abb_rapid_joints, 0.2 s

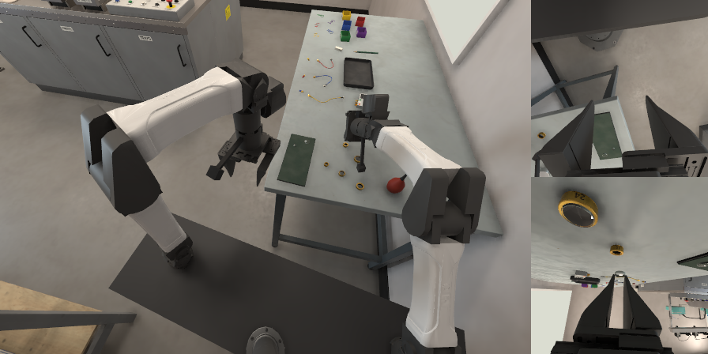R joints 23 52 59 19 91 1, 649 -56 901, 71 28 -64, -37 93 0, 14. L joints 23 5 89 87 88 21, 278 187 1020, -4 -2 -100, 3 100 -2, 75. Camera 19 25 1493, 50 20 -84, 36 -93 0
T_ROB_R: MoveAbsJ [22.7,51.9,59.1,18.8,90.8,0.5], vmax, fine, tool0;
T_ROB_R: g_MoveTo 13.8;
T_ROB_L: MoveAbsJ [22.5,5.1,89.5,86.9,88.2,21.0], vmax, fine, tool0;
T_ROB_L: g_MoveTo 75.0;

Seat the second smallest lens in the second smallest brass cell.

T_ROB_R: MoveAbsJ [22.1,52.5,58.1,18.8,90.5,0.3], vmax, fine, tool0;
T_ROB_R: g_MoveTo 11.2;
